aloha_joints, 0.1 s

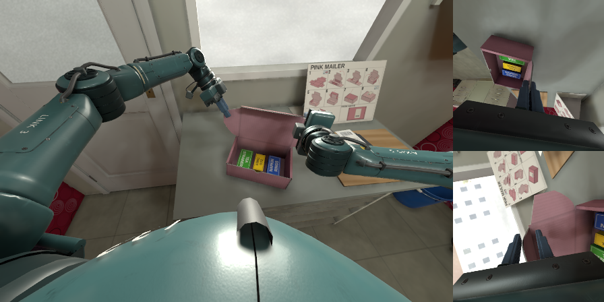R joints 79 49 -94 133 5 -92 5, 506 -181 248, 94 -14 -31, -31 5 -95, 30. L joints 90 18 -95 46 126 -78 -75, 603 70 188, -11 -55 -83, 99 -15 -3, 2. Torso joints 428. Base. Head 7 49. Camera 107 10 534, 66 9 -75, 13 -99 0
[1.562, 0.315, -1.654, 0.799, 2.207, -1.353, -1.312, 0.02, 1.378, 0.852, -1.645, 2.322, 0.080, -1.601, 0.087, 0.27, 0.428, 0.000, 0.000, 0.000, 0.130, 0.849]

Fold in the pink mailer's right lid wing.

[1.562, 0.313, -1.654, 0.795, 2.208, -1.356, -1.313, 0.00, 1.434, 0.953, -1.553, 2.335, 0.357, -1.509, 0.005, 0.33, 0.428, 0.000, 0.000, 0.000, 0.132, 0.849]
